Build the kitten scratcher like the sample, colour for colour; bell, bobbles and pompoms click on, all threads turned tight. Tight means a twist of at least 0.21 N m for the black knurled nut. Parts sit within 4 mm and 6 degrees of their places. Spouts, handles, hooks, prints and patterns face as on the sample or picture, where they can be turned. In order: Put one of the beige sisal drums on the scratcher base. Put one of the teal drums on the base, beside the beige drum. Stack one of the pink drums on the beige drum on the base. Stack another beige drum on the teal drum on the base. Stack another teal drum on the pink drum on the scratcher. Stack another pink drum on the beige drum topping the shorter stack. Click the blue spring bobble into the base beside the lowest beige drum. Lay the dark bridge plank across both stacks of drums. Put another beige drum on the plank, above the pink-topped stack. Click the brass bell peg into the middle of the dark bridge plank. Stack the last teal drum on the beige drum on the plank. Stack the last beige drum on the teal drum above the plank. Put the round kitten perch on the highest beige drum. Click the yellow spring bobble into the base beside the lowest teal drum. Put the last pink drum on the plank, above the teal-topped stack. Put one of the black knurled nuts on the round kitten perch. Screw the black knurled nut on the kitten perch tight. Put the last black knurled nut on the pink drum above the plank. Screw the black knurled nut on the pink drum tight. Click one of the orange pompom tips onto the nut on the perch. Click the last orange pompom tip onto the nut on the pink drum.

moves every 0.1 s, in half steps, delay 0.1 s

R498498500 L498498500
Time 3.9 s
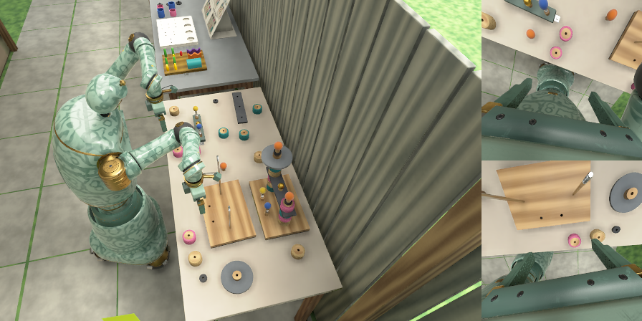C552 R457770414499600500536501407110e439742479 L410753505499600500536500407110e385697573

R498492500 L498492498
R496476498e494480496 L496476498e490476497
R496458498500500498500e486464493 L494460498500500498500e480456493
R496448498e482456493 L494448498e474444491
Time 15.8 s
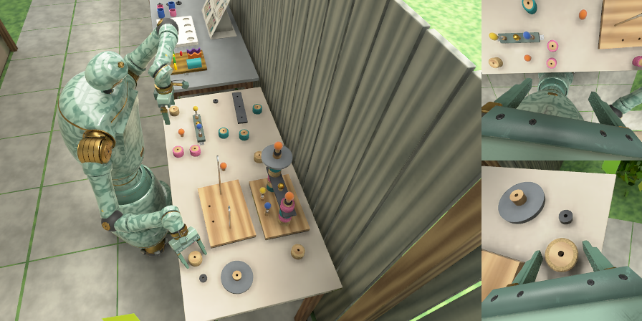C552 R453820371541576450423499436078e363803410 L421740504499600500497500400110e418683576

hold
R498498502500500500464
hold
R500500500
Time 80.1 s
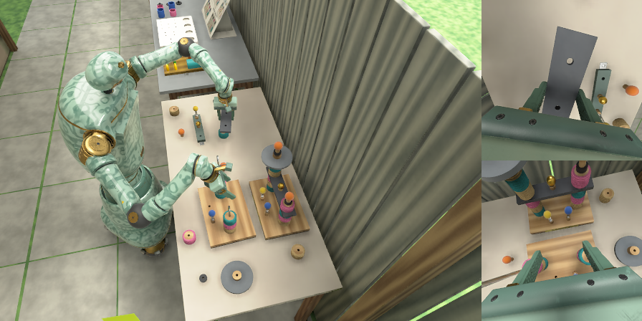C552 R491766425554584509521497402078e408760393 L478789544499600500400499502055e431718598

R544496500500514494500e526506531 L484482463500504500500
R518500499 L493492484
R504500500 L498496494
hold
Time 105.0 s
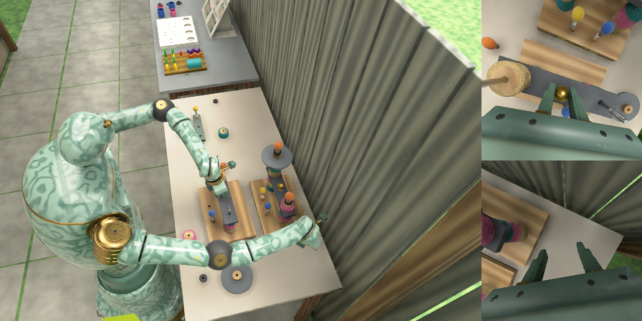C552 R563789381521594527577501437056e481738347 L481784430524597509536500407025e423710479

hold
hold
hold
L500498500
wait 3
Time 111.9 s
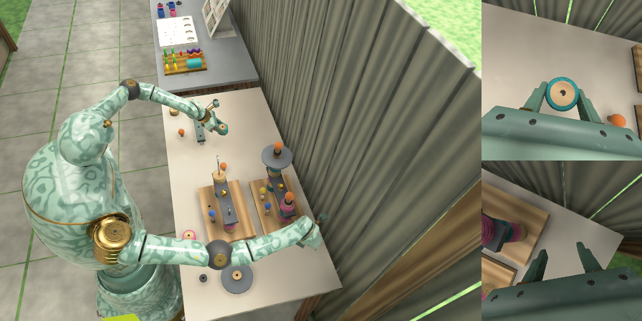C552 R562789381521594527577501437056e481738347 L476797534563577513520500402054e376725528

L501430410
L501430410
L501430410e520462493
L501430410
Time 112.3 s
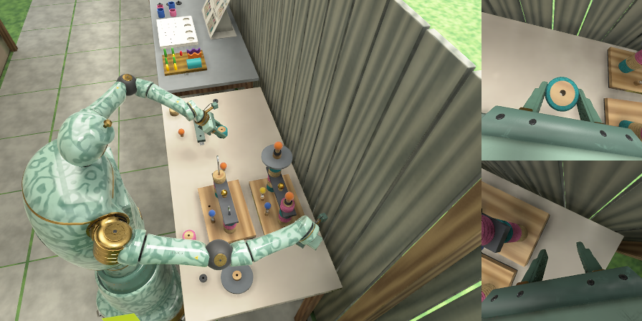C552 R562789381521594527577501437056e481738347 L477783516563577512520500402054e376719528

L501430410
L501430410
L501430410
L501432412
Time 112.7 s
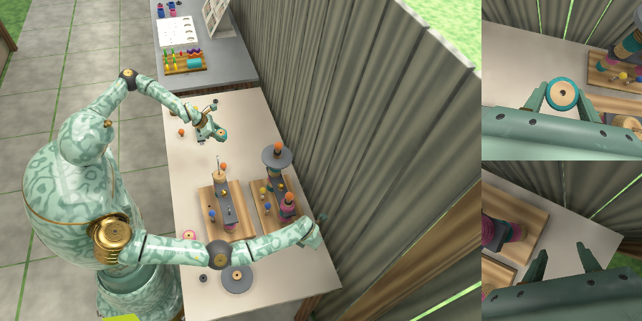C552 R562789381521594527577501437056e481739347 L477768497563577512520500402054e381710525

L501432412e538446470
L499432410
L497432410
L495434410
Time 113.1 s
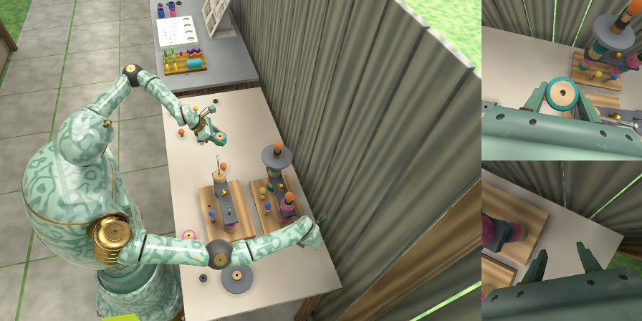C552 R562789381521594527577501437056e481738347 L478754479563577512520500402054e390700519

L495434412
L495436412
L494442416
L495468440
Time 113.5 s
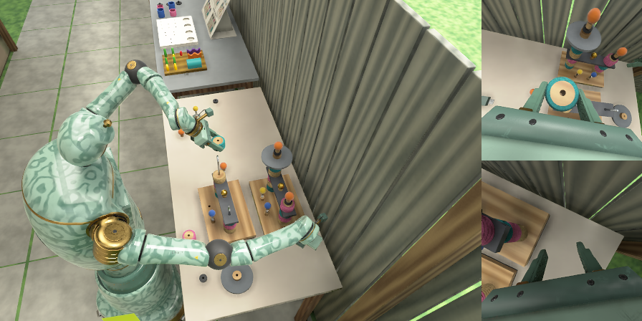C552 R562789381521594527577501437056e481738347 L477740460563577512520500402054e397688509

L496498470
L498508492
L498504498
L498500498500502500500
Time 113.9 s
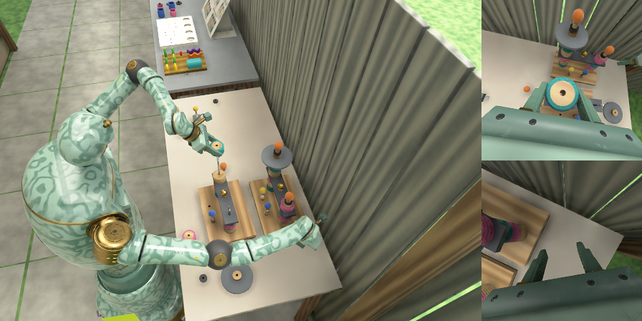C552 R562789381521594527577501437056e481738347 L477737452563577512520500402054e401684503

hold
hold
L500514502
L500530504
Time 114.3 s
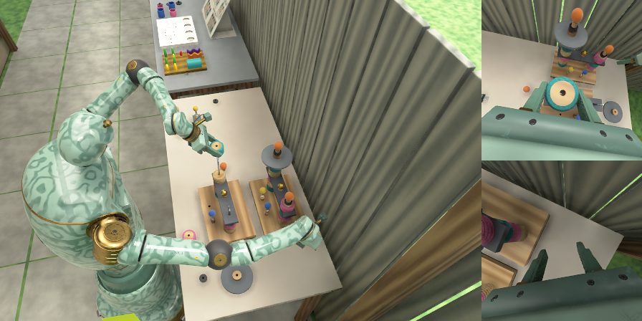C552 R562789381521594527577501437056e481738347 L477737452563577512519500402054e401685504

L498534502
L498528500
L498518498
L500510500
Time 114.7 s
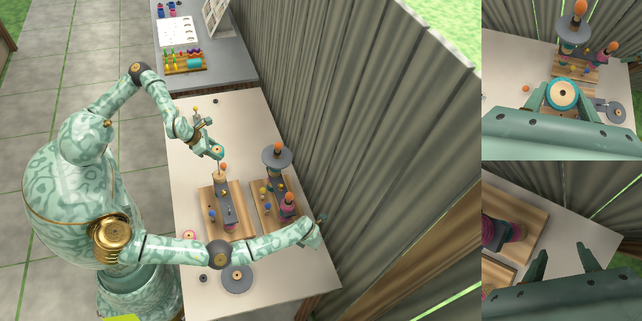C552 R562789381521594527577501437056e481738347 L477744452563577512519500402054e402688504

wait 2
L498498500
hold
L498500500
L498512500
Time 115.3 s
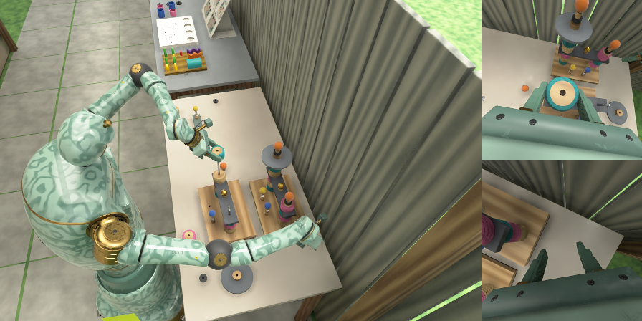C552 R562789381521594527577501437056e481738347 L477745452563577512519500402054e402689505

L498530498
L498554498
L500574500
L500584500
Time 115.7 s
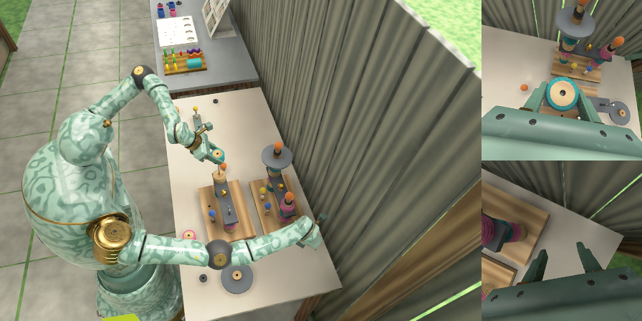C552 R562789381521594527577501437056e481738347 L477751452563577512519500402054e404693505

L498586500e516550501
L498580500e514546499
L498568500
L500544500
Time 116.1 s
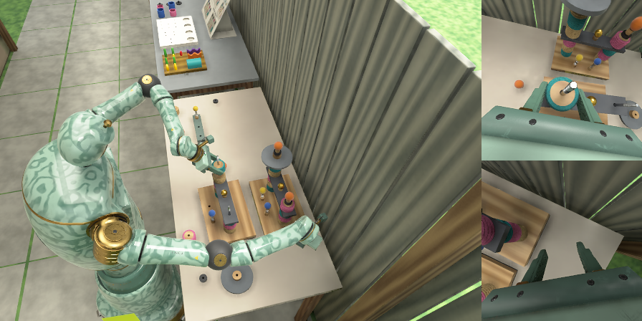C552 R562789381521594527577501437056e481739347 L477769452563577512519500402054e408703505

L498522500500500500520
hold
hold
L500500500
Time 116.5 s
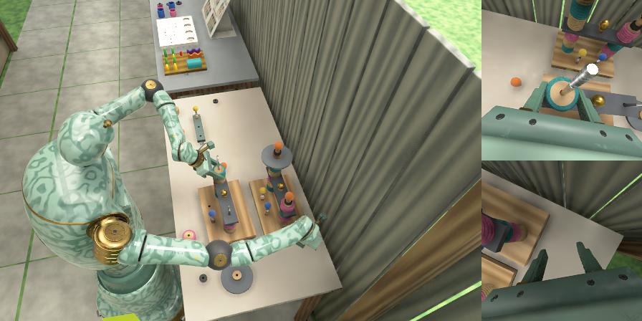C552 R562789381521594527577501437056e481739347 L477776452563577512519500402054e409708505

hold
hold
hold
hold
L486482497
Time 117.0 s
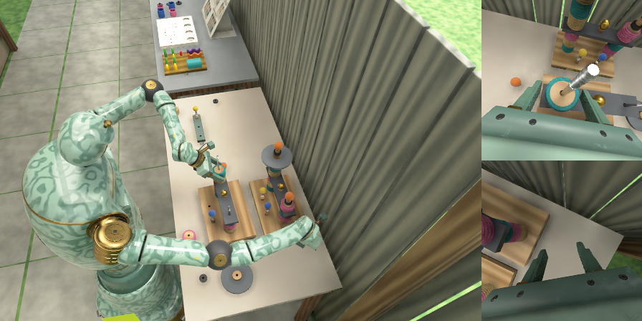C552 R562789381521594527577501437056e481739347 L477776452563577512519500402074e409708505

L472466497
L454452504
L443450521500500498504
L445470553500502498500
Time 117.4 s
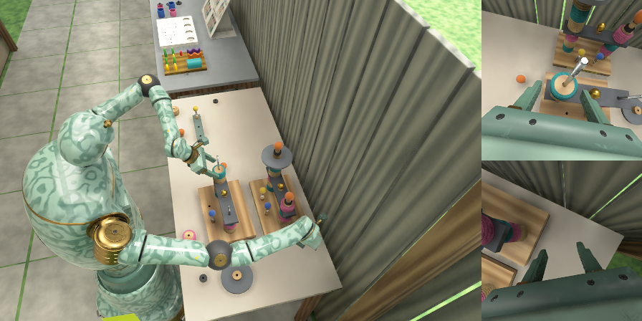C552 R562789381521594527577501437056e481739347 L470768453563577512519500402074e406703507

L452496585500504498500
L457512602500504498500e400520577
L458518606e392520570
L459520602502500498500
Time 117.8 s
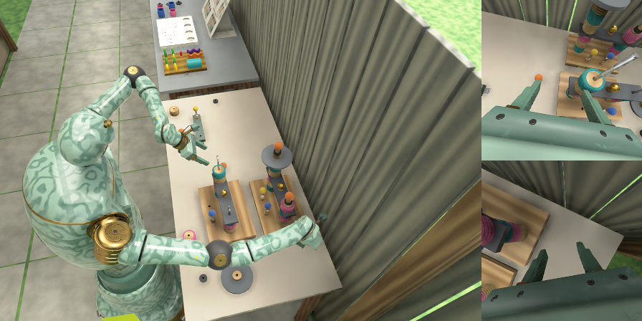C552 R562789381521594527577501437056e481739347 L460768470565576510516499401078e389703520

L459524602
L458528604
L460528606500498498500
L459526602
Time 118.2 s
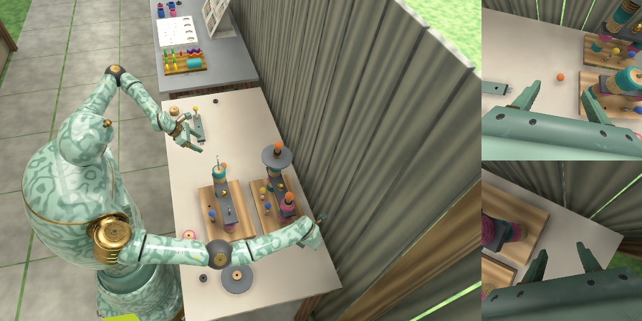C552 R562789381521594527577501437056e481738347 L451773492565575510516499401078e366709530

L459526600502496498500
L460526604
L460528604
L457526602500496500500
